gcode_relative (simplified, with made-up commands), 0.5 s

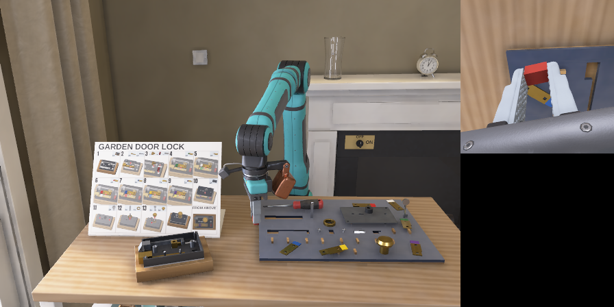R 713 -159 117, 0 1 -100, -98 -21 0, 23. Camera 1789 -126 681, -94 -9 -33, -8 100 -3

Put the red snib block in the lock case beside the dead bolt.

G91 G1 X49.8 Y-114.1 Z-8.5 A0.1 B0.0 C4.5 S0.0
